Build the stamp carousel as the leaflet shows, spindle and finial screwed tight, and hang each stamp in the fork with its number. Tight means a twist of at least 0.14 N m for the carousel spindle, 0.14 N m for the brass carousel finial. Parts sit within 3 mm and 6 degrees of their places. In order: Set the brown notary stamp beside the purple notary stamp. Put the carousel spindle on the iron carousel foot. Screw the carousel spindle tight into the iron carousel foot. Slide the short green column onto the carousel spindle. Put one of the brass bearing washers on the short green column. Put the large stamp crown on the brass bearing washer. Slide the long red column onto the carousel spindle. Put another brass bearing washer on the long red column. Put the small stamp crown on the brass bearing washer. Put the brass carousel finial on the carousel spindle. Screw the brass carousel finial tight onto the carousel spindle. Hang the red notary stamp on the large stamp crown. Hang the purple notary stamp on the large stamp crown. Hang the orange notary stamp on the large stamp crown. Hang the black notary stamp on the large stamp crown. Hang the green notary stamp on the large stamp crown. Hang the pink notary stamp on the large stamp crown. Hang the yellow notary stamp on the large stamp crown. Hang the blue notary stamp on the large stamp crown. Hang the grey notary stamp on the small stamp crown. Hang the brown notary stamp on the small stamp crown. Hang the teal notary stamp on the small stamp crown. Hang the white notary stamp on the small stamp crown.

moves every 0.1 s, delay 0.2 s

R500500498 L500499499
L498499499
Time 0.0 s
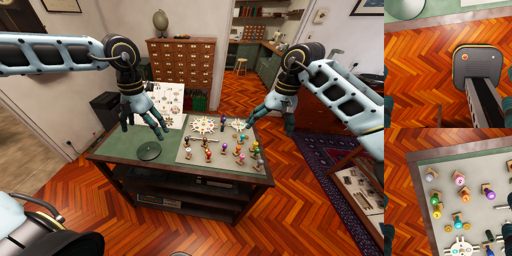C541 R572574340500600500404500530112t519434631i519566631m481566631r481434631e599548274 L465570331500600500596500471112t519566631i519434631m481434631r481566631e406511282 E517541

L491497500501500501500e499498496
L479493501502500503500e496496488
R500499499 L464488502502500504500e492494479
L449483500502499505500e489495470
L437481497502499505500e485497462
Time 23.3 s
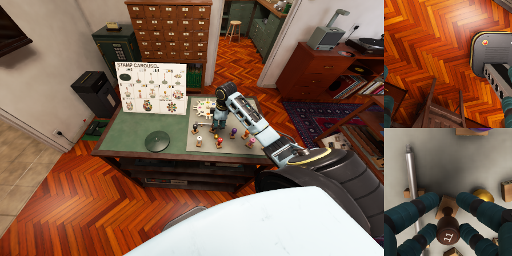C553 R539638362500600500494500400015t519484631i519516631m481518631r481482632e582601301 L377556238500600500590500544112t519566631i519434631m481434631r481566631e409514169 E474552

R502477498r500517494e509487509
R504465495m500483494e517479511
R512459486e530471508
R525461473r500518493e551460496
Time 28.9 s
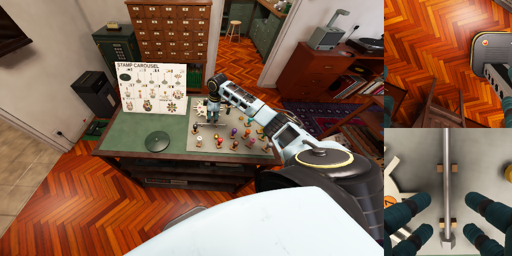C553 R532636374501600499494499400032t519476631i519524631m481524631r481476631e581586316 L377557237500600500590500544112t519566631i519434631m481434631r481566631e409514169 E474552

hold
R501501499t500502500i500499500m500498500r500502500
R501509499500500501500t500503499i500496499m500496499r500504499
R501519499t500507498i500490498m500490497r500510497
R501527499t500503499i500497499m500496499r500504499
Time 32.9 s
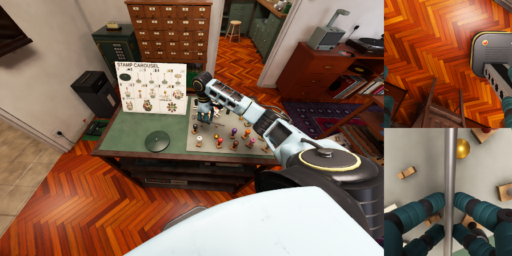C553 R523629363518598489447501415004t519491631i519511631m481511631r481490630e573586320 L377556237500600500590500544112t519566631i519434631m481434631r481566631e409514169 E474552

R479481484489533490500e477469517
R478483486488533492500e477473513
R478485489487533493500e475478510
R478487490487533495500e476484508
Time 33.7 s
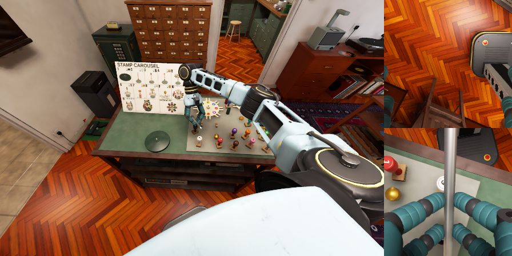C553 R508619353513585449403501477004t519491631i519511631m481511631r481490630e558570329 L377556237500600500590500544112t519566631i519434631m481434631r481566631e409514169 E474552

R478496498486532501500
R479498499486532503500m500481490r500515493
R479499500486533504500
R480500500487533505500
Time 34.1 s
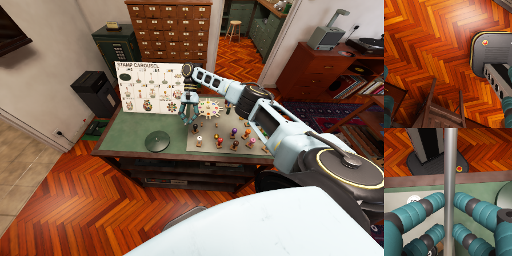C553 R499617352491575434401501515004t519491631i519511631m481511631r481490630e553569329 L377556237500600500590500544112t519566631i519434631m481434631r481566631e409514169 E474552

R480500500488533506500
R481500499488533508500
R481500499489533509500
R482500499489533510500e536519487
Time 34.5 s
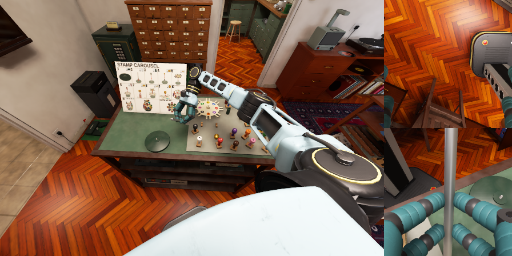C553 R492617352465565432412501547004t519491631i519511631m481510631r481490630e557574327 L377556237500600500590500544112t519566631i519434631m481434631r481566631e409514169 E474552

R482500499490533511500
R483500499492533512500
R483500498493533513500
R483500497494533514500
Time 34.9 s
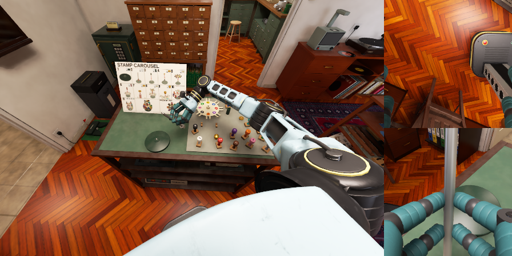C553 R483617352431549447439501580004t519491631i519511631m481510631r481490630e568581323 L377557237500600500590500544112t519566631i519434631m481434631r481566631e409514169 E474552

R483500496495533515500
R483501495497533515500
R482501494498533515500
R482501494499533515500e518519474
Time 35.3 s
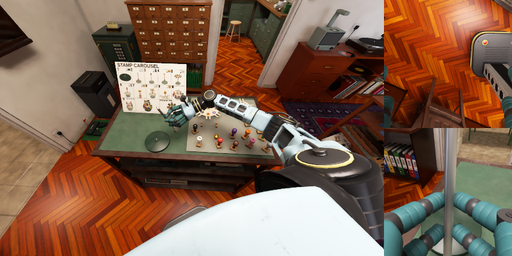C553 R476617352409534475474501596004t519491631i519511631m481510631r481490630e580588315 L377557237500600500590500544112t519566631i519434631m481434631r481566631e409514169 E474552

R482501493501533515500
R481501493503533514500
R481501492504532514500
R481503491505531514500
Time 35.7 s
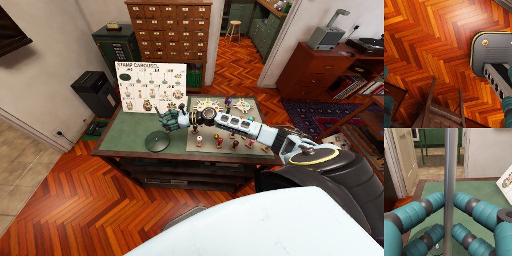C553 R469617351402518511512501599004t519491631i519511631m481510631r481490630e587594307 L377556237500600500590500544112t519566631i519434631m481434631r481566631e409514169 E474552

R484510492505526511500
R490516495504520508500
R496515497
hold
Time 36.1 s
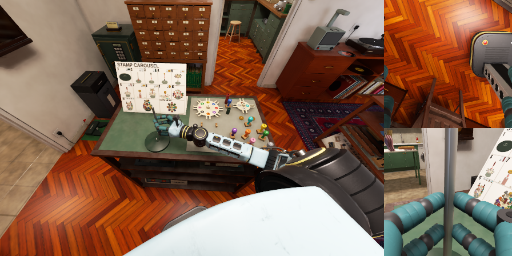C553 R462619350410503543543501590004t519491631i519511631m481510631r481490630e581607293 L377556238500600500590500544112t519566631i519434631m481434631r481566631e409514169 E474552

R502503499501503500500
hold
hold
hold
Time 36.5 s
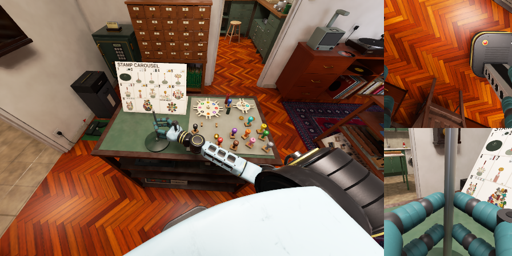C553 R462622350413500550550501587004t519491631i519511631m481510631r481490630e573616280 L377556238500600500590500544112t519566631i519434631m481434631r481566631e409514170 E474552

R499499498
R498500497
R496501497
R496502496
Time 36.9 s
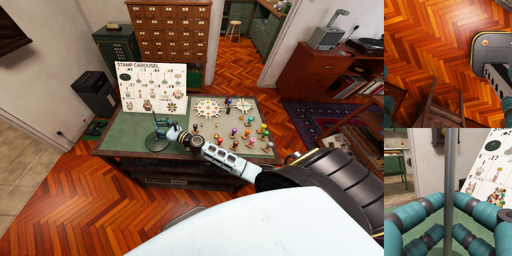C553 R461623350414500550550501586004t519491631i519511631m481510631r481490630e573616280 L377556238500600500590500544112t519566631i519434631m481434631r481566631e409514170 E474552

R495502496
R495502496
R495501496
R496501496
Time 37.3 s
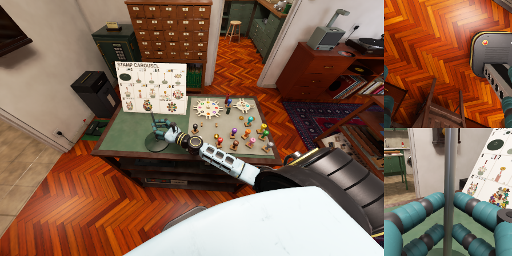C553 R460623349414500550550500586004t519491631i519511631m481510631r481490630e571616279 L377556238500600500590500544112t519566631i519434631m481434631r481566631e409514169 E474552

R496501496
R496502495501500500500
R496502496
R498503497r500514494
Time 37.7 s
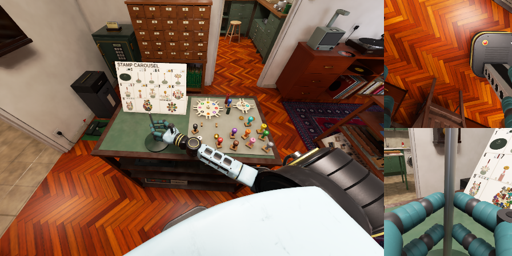C553 R458624348414500550550501586004t519491631i519511631m481510631r481490630e569617278 L377556238500600500590500544112t519566631i519434631m481434631r481566631e409514170 E474552

R500503499
R502504500
R502504500
R501504499
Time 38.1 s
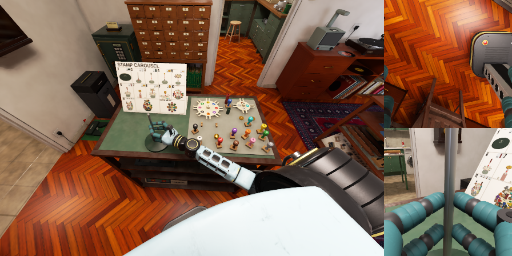C553 R457625347413500550550500587004t519491631i519511631m481510631r481489631e567618275 L377556238500600500590500544112t519566631i519434631m481434631r481566631e409514170 E474552

R501499499
hold
hold
hold
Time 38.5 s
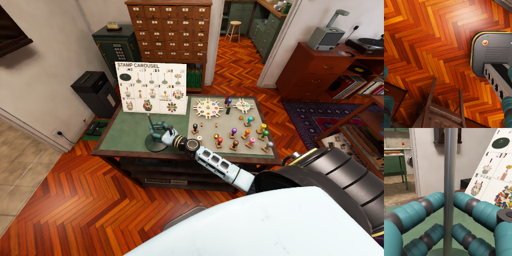C553 R457626347414500550550500586004t519491631i519511631m481510631r481489631e565619274 L377556238500600500590500544112t519566631i519434631m481434631r481566631e409514170 E474552

hold
hold
hold
R501498500
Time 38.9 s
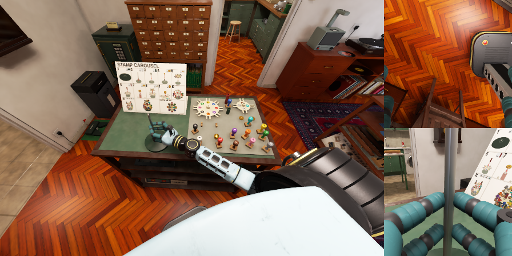C553 R457625347414500550550500586004t519491631i519511631m481510631r481489631e566618275 L377556238500600500590500544112t519566631i519434631m481434631r481566631e409514170 E474552

R501497500
hold
R502497499
hold
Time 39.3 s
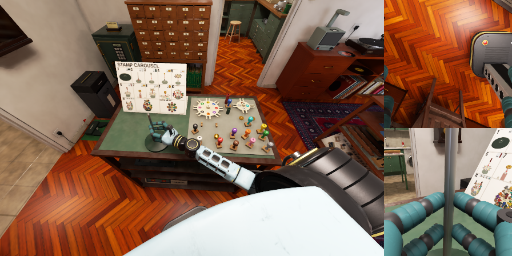C553 R457625347414500550550500586004t519491631i519511631m481510631r481489631e567618275 L377556238500600500590500544112t519566631i519434631m481434631r481566631e409514170 E474552

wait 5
R502499500
hold
hold
hold
R501500500
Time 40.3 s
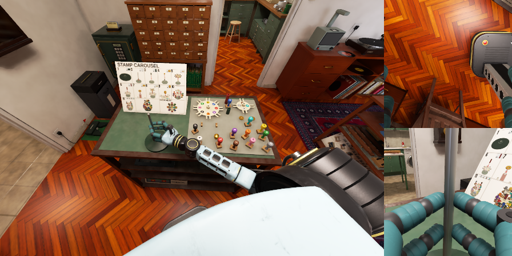C553 R457625347414500550550500586004t519491631i519511631m481510631r481489631e567618276 L377556238500600500590500544112t519566631i519434631m481434631r481566631e409514170 E474552

hold
R501501501500499500500
R501502500
R501503500
R501504499
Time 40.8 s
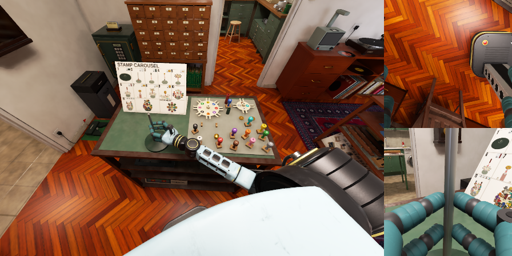C553 R457625347413500550550500587004t519491631i519511631m481510631r481489631e567618276 L377556238500600500590500544112t519566631i519434631m481434631r481566631e409514170 E474552

R501504499
R501499500
hold
R501499500
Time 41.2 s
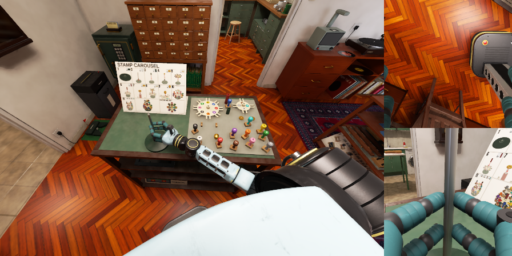C553 R457626347413500549549500587004t519491631i519511631m481510631r481489631e565618274 L377556238500600500590500544112t519566631i519434631m481434631r481566631e409514170 E474552

hold
hold
hold
hold
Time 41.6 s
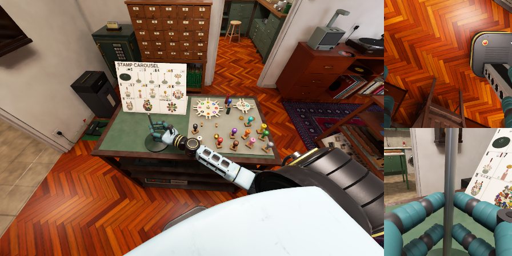C553 R457626347413500549549500587004t519491631i519511631m481510631r481489631e566618275 L377556238500600500590500544112t519566631i519434631m481434631r481566631e409514170 E474552

R501497500
hold
hold
hold
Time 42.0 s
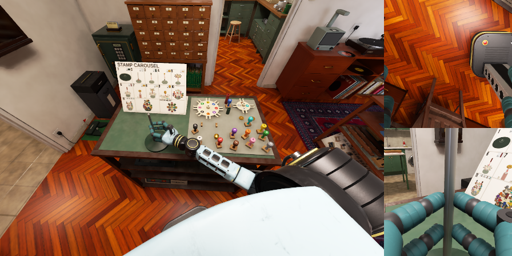C553 R457625347413500549549500587004t519491631i519511631m481510631r481489631e566618276 L377556238500600500590500544112t519566631i519434631m481434631r481566631e409514170 E474552

hold
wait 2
R502498499
R503498498500501500500
R503500498
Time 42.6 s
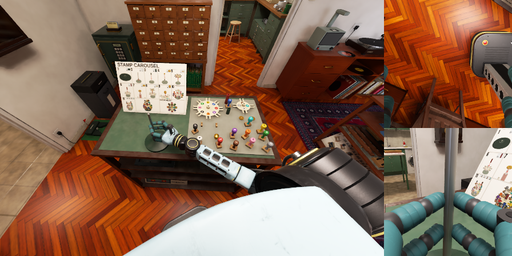C553 R457625347413500549549500587004t519491631i519511631m481510631r481489631e567618276 L377556238500600500590500544112t519566631i519434631m481434631r481566631e409514170 E474552

R503502499
R502503499
R502504499
R501504499
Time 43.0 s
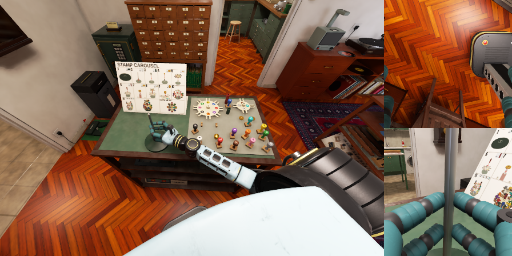C553 R457625347413500550550500587004t519491631i519511631m481510631r481489631e567618276 L377556238500600500590500544112t519566631i519434631m481434631r481566631e409514169 E474552

R501503500
R501502500
R502501500t500513494m500483492
R503498501
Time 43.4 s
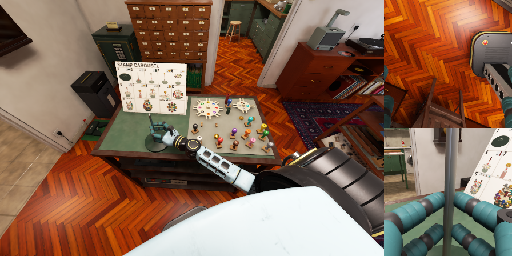C553 R457626347413500550550500587004t519491631i519511631m481510631r481489631e566619273 L377556238500600500590500544112t519566631i519434631m481434631r481566631e409514170 E474552

hold
hold
hold
hold
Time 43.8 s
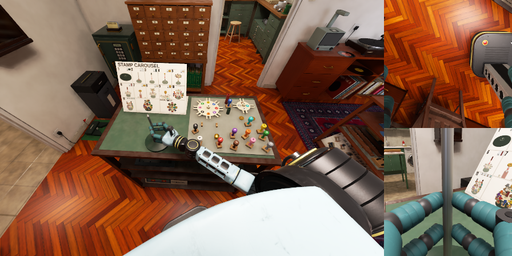C553 R457627347413500550550499587004t519490631i519510630m481510631r481489631e566619274 L377556238500600500590500544112t519566631i519434631m481434631r481566631e410514170 E474552

hold
R502499500500500500500
hold
hold
R502499500
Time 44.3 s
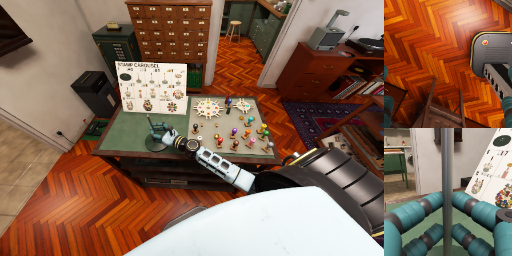C553 R457627347413501550550499587004t519490631i519510630m481510631r481489631e566618274 L377556238500600500590500544112t519566631i519434631m481434631r481566631e410514170 E474552

R501499500
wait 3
Rt500512495i500488494m500486494r500512495
R503499500t500505498i500495498m500495498r500505498
R504499501499500501500t500499500i500501500m500501500r500499500
Rt500497500i500503500m500503500r500497500
R504499502t500495500i500505500m500505500r500495500
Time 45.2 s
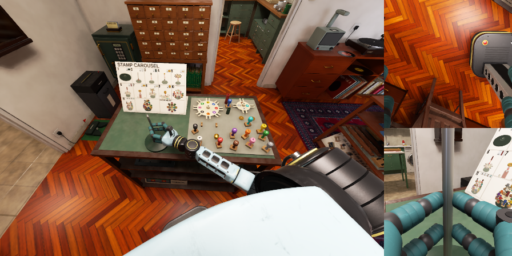C553 R457627346413501550550499587005t519490631i519511630m481510631r481489631e566618274 L377556238500600500590500544112t519566631i519434631m481434631r481566631e409514170 E474552

R503499501500501501500t500489499i500511500m500511500r500489500
Rt500489499i500509500r500489499
Rm500507500r500492499
Rt500498500r500498500
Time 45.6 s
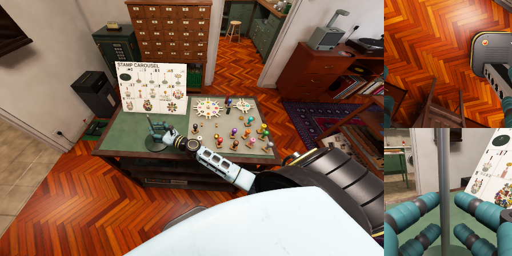C553 R457627347413500550550500587016t519483631i519515631m481515631r481483631e566618274 L377556238500600500590500544112t519566631i519434631m481434631r481566631e409514170 E474552

Rt500502500r500501500
hold
hold
hold
hold
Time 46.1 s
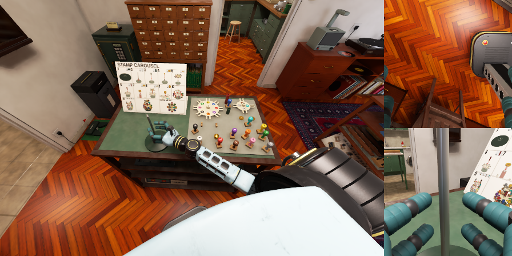C553 R457627347414500550550500586028t519478631i519522631m481522631r481477631e565619273 L377556238500600500590500544112t519566631i519434631m481434631r481566631e409514170 E474552

R507492496
R513484493500499500500m500499500
R519477489500495499500t500503500i500495499m500494499r500506499
R521475487499490498500t500499500i500501500m500499500r500500501
R519479487497480494500t500504499i500494498m500493498r500507498
